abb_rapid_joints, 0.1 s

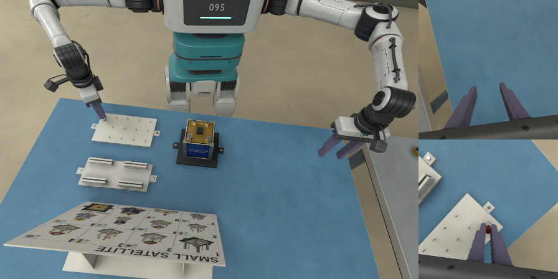R joints 114 102 -122 128 -99 87 94, 285 -425 903, 0 0 -100, -91 -41 0, 11. L joints 104 45 -107 70 101 -87 11, 559 350 989, 0 0 -100, -20 -98 0, 52. Torso joints 388. Base. Camera 834 -138 1603, -50 13 -86, 12 99 8
T_ROB_R: MoveAbsJ [114.3,101.8,-122.1,128.3,-99.0,86.6,94.0], vmax, fine, tool0;
T_ROB_R: g_MoveTo 11.3;
T_ROB_L: MoveAbsJ [103.5,45.4,-106.7,70.2,101.2,-87.0,11.4], vmax, fine, tool0;
T_ROB_L: g_MoveTo 51.8;
Set_torso [387.6];
Set_base [0.0,0.0,0.0];

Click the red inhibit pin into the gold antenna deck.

T_ROB_R: MoveAbsJ [115.4,97.1,-119.7,130.1,-95.2,88.6,98.7], vmax, fine, tool0;
T_ROB_R: g_MoveTo 0.0;
T_ROB_L: MoveAbsJ [103.5,45.4,-106.7,70.1,101.2,-87.0,11.3], vmax, fine, tool0;
